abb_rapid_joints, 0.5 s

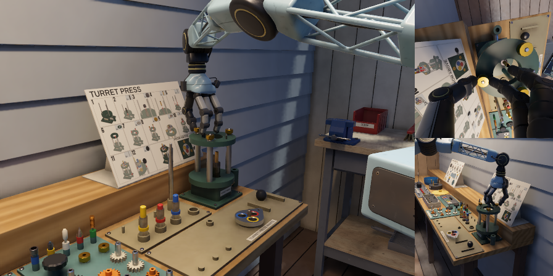R joints -18 74 -50 42 49 81 155, 970 49 236, -6 0 -100, -98 -20 6, 22, tips 0 -26 176, 30 59 178, 0 20 178, -30 59 178. Torso joints 702. Camera -99 604 488, 85 -47 -24, -48 -88 2
MoveAbsJ [-18.4,74.4,-50.4,41.8,48.5,81.2,155.4], vmax, fine, tool0;
g_MoveTo 22.2;
Set_thumb [0.0,-25.6,176.1];
Set_index [30.3,58.8,178.1];
Set_middle [0.0,19.8,178.1];
Set_ring [-30.3,59.0,178.2];
Set_torso [702.3];

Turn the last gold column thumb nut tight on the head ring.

MoveAbsJ [-19.0,75.2,-53.4,42.1,52.2,81.9,171.6], vmax, fine, tool0;
g_MoveTo 6.6;
Set_thumb [0.0,-15.9,171.7];
Set_index [30.3,58.4,177.8];
Set_middle [0.0,11.4,175.1];
Set_ring [-30.3,59.0,178.1];
